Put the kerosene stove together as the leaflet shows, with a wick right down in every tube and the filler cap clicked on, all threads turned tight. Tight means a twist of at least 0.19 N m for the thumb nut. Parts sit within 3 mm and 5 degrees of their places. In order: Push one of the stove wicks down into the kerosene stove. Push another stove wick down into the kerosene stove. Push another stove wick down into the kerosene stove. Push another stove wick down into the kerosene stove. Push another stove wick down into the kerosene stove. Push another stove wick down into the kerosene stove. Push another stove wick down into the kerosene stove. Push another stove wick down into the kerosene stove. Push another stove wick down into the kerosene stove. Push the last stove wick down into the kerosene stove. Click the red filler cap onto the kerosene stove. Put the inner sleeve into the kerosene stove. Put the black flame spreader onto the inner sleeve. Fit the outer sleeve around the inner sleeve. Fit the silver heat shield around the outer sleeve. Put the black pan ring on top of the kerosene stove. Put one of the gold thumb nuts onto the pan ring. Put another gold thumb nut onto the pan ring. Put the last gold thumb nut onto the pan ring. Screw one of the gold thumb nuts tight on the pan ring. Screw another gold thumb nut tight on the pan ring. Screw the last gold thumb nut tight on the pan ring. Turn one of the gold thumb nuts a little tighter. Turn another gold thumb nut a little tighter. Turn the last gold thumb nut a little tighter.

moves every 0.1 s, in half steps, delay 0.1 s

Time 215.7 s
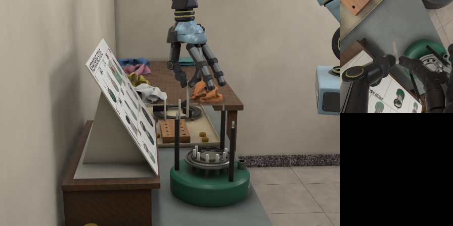C517 R512577591505600496581493441003t500487676i530599675m500513678r470599675e587448655

R529508376500494500500e463512454
R529522376498494499500e455518447
R527532382
R521542410
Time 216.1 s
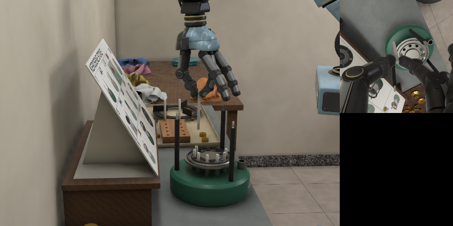C517 R519580564506600497583493445003t500487676i530599675m500513678r470599675e579450643

R514544445497498500500
R507528478
hold
hold
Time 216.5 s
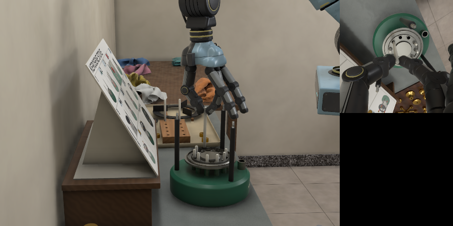C517 R521587554506600496584493446003t500487676i530599675m500513678r470599675e572454635

hold
hold
R500500500
R500502500
R497504500
